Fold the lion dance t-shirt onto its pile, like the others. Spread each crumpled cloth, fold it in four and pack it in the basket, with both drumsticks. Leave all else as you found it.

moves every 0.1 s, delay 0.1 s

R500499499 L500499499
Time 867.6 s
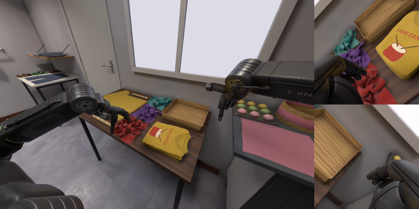C530 R567565341500600500550500587081t513490603i518589604m503590605r489590602l476588586e588518252 L459581340500600500450500413080t513510603i518411604m503410605r489410602l476412586e385566287 E530530

E489510
E464534
E431566
R501500498 E406591
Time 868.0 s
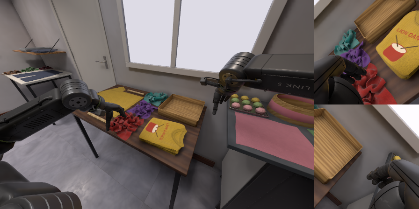C534 R558563346500600500544500590081t513490603i518589604m503590605r489590602l476588586e586516258 L451580337500600500456500410080t513510603i518411604m503410605r489410602l476412586e381564279 E526533

E399598
E414583
hold
hold
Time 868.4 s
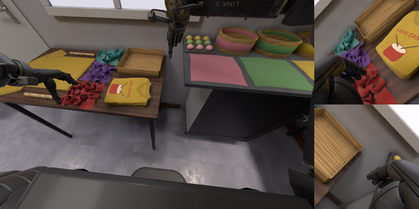C553 R514556362500600500510500599081t513490603i518589604m503590605r489590602l476588586e570509289 L416572317500600500490500401080t513510603i518411604m503410605r489410602l476412586e370557238 E505553

hold
hold
R501499499
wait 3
B500503500
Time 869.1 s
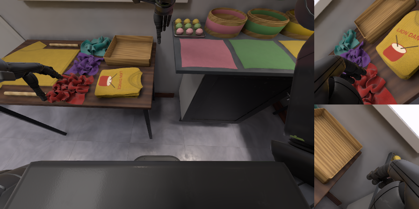C558 R501554364500600500501500600081t513490603i518589604m503590605r489590602l476588586e564507297 L408571310500600500499500400080t513510603i518411604m503410605r489410602l476412586e370555227 E500558

B501508500
B502514500
B502520500
B503525499
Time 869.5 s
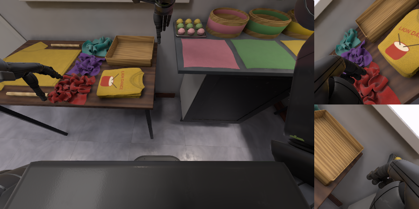C558 R501554364500600500501500600081t513490603i518589604m503590605r489590602l476588586e564507297 L408570310500600500499500400080t513510603i518411604m503410605r489410602l476412586e370555227 E500558

B504530499
B504535499
B504540500
B505544500
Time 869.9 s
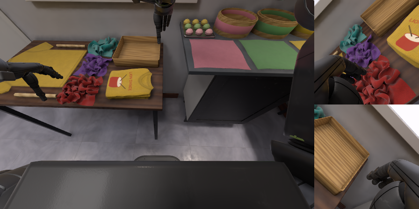C558 R501554364500600500501500600081t513490603i518589604m503590605r489590602l476588586e565507297 L408570310500600500499500400080t513510603i518411604m503410605r489410602l476412586e372555227 E500558

B506549499
B506553499
B506556499
B507559499
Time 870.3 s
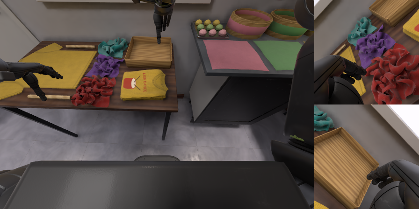C558 R501554364500600500501500600081t513490603i518589604m503590605r489590602l476588586e567507296 L408571310500600500499500400080t513510603i518411604m503410605r489410602l476412586e373555227 E500558

B507563499
B507566499
B508568499
B508570499
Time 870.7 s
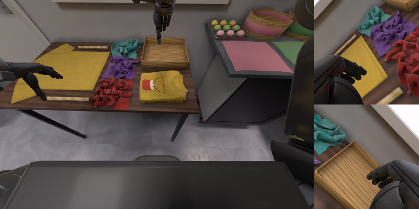C558 R501554364500600500501500600081t513490603i518589604m503590605r489590602l476588586e567507296 L408571310500600500499500400080t513510603i518411604m503410605r489410602l476412586e373555227 E500558

B508571499
B508572498
B509573498
B509574499
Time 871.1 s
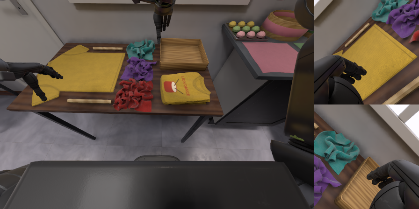C558 R501554364500600500501500600081t513490603i518589604m503590605r489590602l476588586e568507296 L408571310500600500499500400080t513510603i518411604m503410605r489410602l476412586e374555227 E500558

B508573499
B508572499
B508571499
B508570499
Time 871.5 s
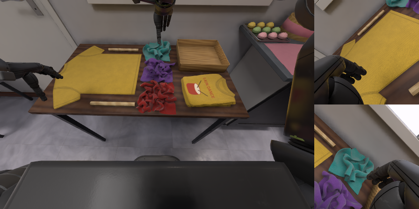C558 R501554364500600500501500600081t513490603i518589604m503590605r489590602l476588586e568507296 L408571310500600500499500400080t513510603i518411604m503410605r489410602l476412586e374555227 E500558

B508568499
B508566499
B507564499
L502499499 B507561499
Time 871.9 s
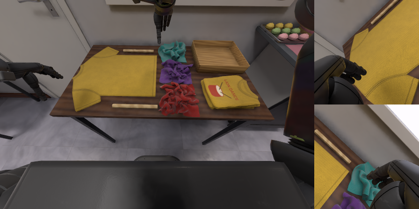C558 R502554364500600500501500600081t513490603i518589604m503590605r489590602l476588586e564507297 L408571310500600500499500400080t513510603i518411604m503410605r489410602l476412586e370555227 E500558

B506557499
B506553499
B506549499
B506545499
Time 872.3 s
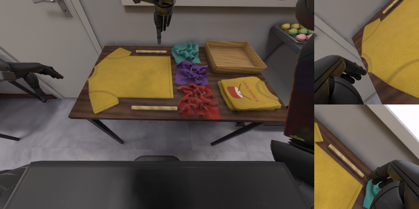C558 R502554364500600500501500600081t513490603i518589604m503590605r489590602l476588586e567507296 L408571310500600500499500400080t513510603i518411604m503410605r489410602l476412586e373555227 E500558

B505540499
B504536499
B503531500
B503526500
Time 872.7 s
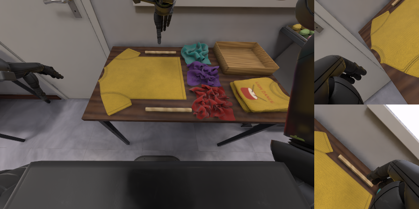C558 R502554364500600500501500600081t513490603i518589604m503590605r489590602l476588586e566507296 L408571310500600500499500400080t513510603i518411604m503410605r489410602l476412586e372555227 E500558

B502520500
B502514500
B501509500
hold
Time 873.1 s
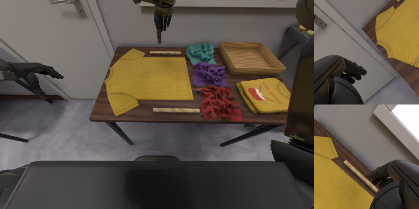C558 R502554364500600500501500600081t513490603i518589604m503590605r489590602l476588586e565507297 L409571310500600500499500400080t513510603i518411604m503410605r489410602l476412586e371555228 E500558

hold
hold
hold
hold
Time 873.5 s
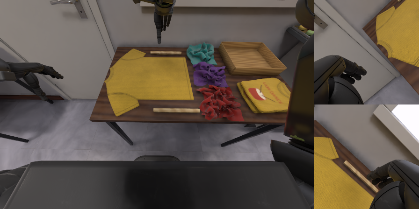C558 R502554364500600500501500600081t513490603i518589604m503590605r489590602l476588586e564507297 L408570310500600500499500400080t513510603i518411604m503410605r489410602l476412586e370555228 E500558

R500499499 L500499499
R501495499e499496501 L501495499e500495501
R502487499e499489501 L501487499e500488501
R502478499e499480500 L501478499e500479501
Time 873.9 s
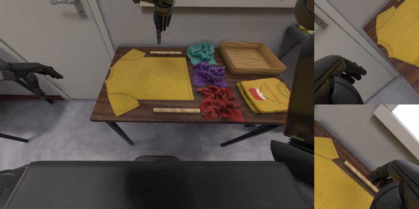C558 R501554364500600500501500600081t513490603i518589604m503590605r489590602l476588586e564507297 L408571310500600500499500400080t513510603i518411604m503410605r489410602l476412586e370555227 E500558

R501469499e499474500 L501469499e500473503
R501465499e499470500 L501465499e500470503
R501465499e499469500 L501464499e500468503
R501467499e499469500 L501466499e500468502
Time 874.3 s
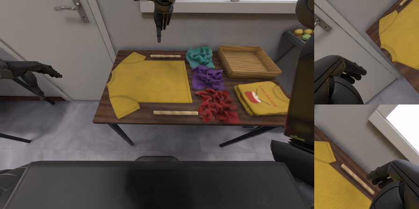C558 R501553364500600500501500600081t513490603i518589604m503590605r489590602l476588586e564507297 L408569310500600500499500400080t513510603i518411604m503410605r489410602l476412586e370555228 E500558

R501468499e499470500 L501468499e500469501
R501469499e499471501 L501469499e500469501
R501469499e499471501 L501469499e500470501
R501472499e500472501 L501473499e500470499
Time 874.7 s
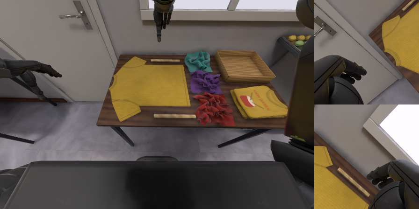C558 R501552364500600500501500600081t513490603i518589604m503590605r489590602l476588586e564508296 L408569310500600500499500400080t513510603i518411604m503410605r489410602l476412586e370556228 E500558

R501479499e500475502 L502479499e500474498
hold
hold
hold
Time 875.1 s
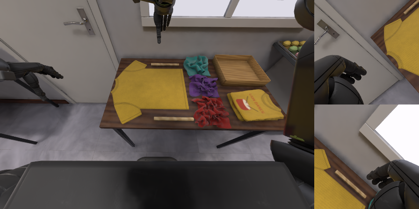C558 R501554364500600500501500600081t513490603i518589604m503590605r489590602l476588586e564507297 L408571310500600500499500400080t513510603i518411604m503410605r489410602l476412586e370555228 E500558

hold
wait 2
L501500499
L501502499500499500500
L501505500500499499500
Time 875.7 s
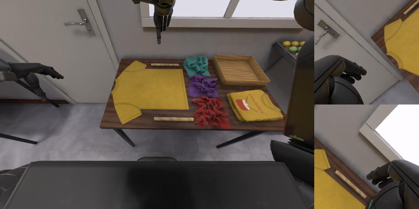C558 R501554364500600500501500600081t513490603i518589604m503590605r489590602l476588586e564507297 L408571310500600500499500400080t513510603i518411604m503410605r489410602l476412586e370555228 E500558

L501508501500498499500e501504502
L502511502499498498500e500508503
L503514503499497498500e500509504
L504517504499497497500e500513504
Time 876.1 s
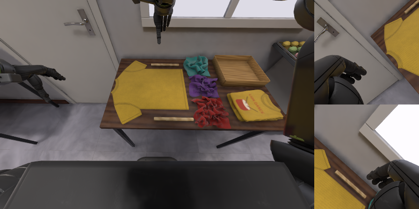C558 R501554364500600500501500600081t513490603i518589604m503590605r489590602l476588586e564507297 L408573310501600500501500400080t513510603i518411604m503410605r489410602l476412586e370556228 E500558

L506520505499496497500e500513505
L508523506499496496500e501514507
L510525507499496496500e501515508
L513528508499497496500e501516509
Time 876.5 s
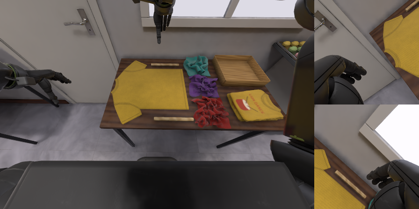C558 R501554364500600500501500600081t513490603i518589604m503590605r489590602l476588586e564507297 L410579312504600499505498400080t513510603i518411604m503410605r489410602l476412586e370560229 E500558

L516529508500498496500e503519512
L520530508500498496500e503518514
L524531508500499496500e503518515
L527531508499500496500e503517518
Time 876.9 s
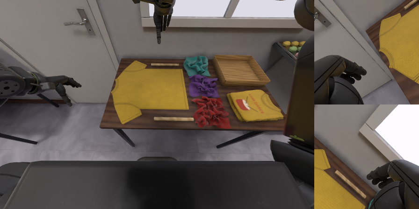C558 R501554364500600500501500600081t513490603i518589604m503590605r489590602l476588586e564507297 L415589315509600498508497400080t513510603i518411604m503410605r489410602l476412586e371565232 E500558

L531531508499501496500e504517521
L533531507500502497500e505516522
L536530506500503497500e505515523
L538529505501504498500e506513525
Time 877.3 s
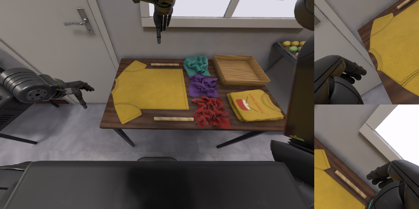C558 R501554364500600500501500600081t513490603i518589604m503590605r489590602l476588586e564507297 L424599318513599496507496400080t513510603i518411604m503410605r489410602l476412586e372570238 E500558

L539527504501505499500e505510526
L540526502501505500500e505509527
L539524500501506500500e506505528
L537523498502507501500e505502526
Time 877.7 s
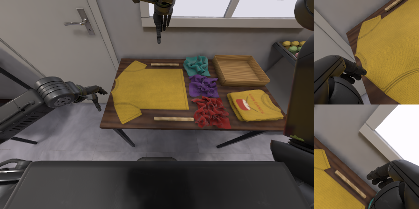C558 R501554364500600500501500600081t513490603i518589604m503590605r489590602l476588586e564507297 L435607319514599496502496400080t513510603i518411604m503410605r489410602l476412586e373573245 E500558

L534522496502507501500e505498525
L531521494502507502500e505495525
L528520493502507503500e504493524
L524518492501507504500e504493523
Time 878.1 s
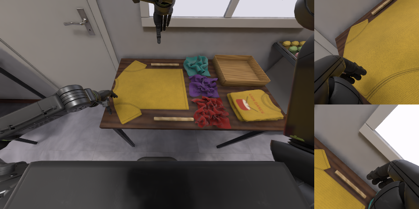C558 R501554364500600500501500600081t513490603i518589604m503590605r489590602l476588586e564507297 L445614318512599497495498400080t513510603i518411604m503410605r489410602l476412586e375573253 E500558

L520517491501507504500e504491521
L516516491501506504500e503489519
L512515491502506504500e503488517
L508513491502505504500e503487515
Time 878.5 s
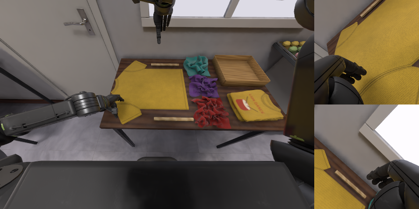C558 R501554364500600500501500600081t513490603i518589604m503590605r489590602l476588586e564507297 L451620316508600498488499401080t513510603i518411604m503410605r489410602l476412586e376571260 E500558

L506512491501505504500e503489513
L504510492501504504500e502490511
L502509492501503504500e503491510
L501507493e501492507
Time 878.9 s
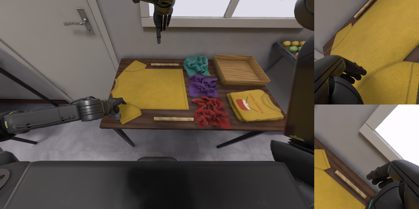C558 R501554364500600500501500600081t513490603i518589604m503590605r489590602l476588586e564507297 L453623314503600499483500401080t513510603i518411604m503410605r489410602l476412586e377567264 E500558

L500505495500502503500e501493506
L500503496e501494505
L500502497
L500501498500501501500
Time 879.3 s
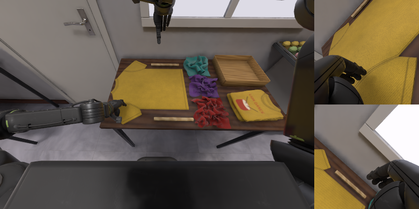C558 R501554364500600500501500600081t513490603i518589604m503590605r489590602l476588586e564507297 L453625313501600500481500402080t513510603i518411604m503410605r489410602l476412586e377565266 E500558

hold
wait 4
L502499499
L502499498
hold
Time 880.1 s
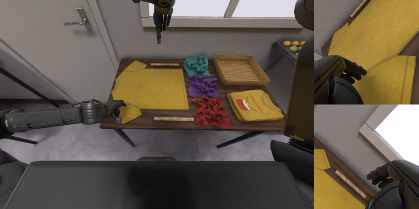C558 R501554364500600500501500600081t513490603i518589604m503590605r489590602l476588586e564507297 L452625312500600500481500402080t513510603i518411604m503410605r489410602l476412586e377564266 E500558

hold
L501499499
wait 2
R508506495t500503501i500497501m500497500r500497500l500498501 Lt500497501i500503501m500503500r500503500l500502501
R514512492t500509501i500491501m500491500r500491500l500494503 L501500499t500492501i500509501m500509500r500509500l500506503
R522519488t500512501i500488501m500488500r500488500l500492504 L501501499t500488501i500512501m500512500r500512500l500508504
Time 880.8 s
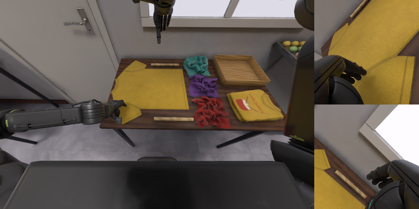C558 R501554364500600500501500600081t513490603i518588604m503589605r489589602l476587586e564507297 L453625312500600500481500402080t513510603i518411604m503411605r489411602l476413586e377565266 E500558

R527524486500499500500t500512500i500488500m500488500r500488500 Lt500488500i500512500m500512500r500512500
R530529483t500511500i500490500m500488500r500488500l501494503 L501502499t500489500i500511500m500512500r500512500l500506503
R532533482t500512500i500489500m500488500r500488500l501491502 L501502499t500489500i500511500m500512500r500512500l501509502
R533537480500499500500t500512500i500489500m500488500r500488500l500486502 L501502499t500494500i500502500m500502500r500506500l501509502
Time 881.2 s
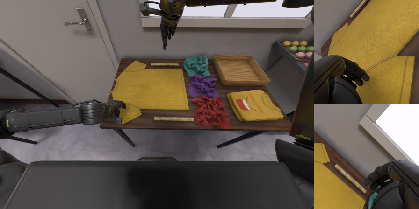C558 R508561360500600500500500600057t513505605i518573606m503574605r490574602l477579590e572508295 L453626312500600500481500402057t513496605i518427606m503426605r490426602l476421590e377565266 E500558

R534540479t500504500i500499500m500499500r500495500l500491501 L501502499t501483498i500507499m500504499r500504500l500508500
R534543477t501515498i500494499m500497499r500496500l500493500e532512492 L501502499t500497500i500502500m500503500l500503500
R534546476t500502500i500497500m500497500l500499500 L501502499t500492499i500506499l500502500
R533548475499499500500t500505499i500495499m500497499l500498500 L501503499t499505500i500499500l500501500
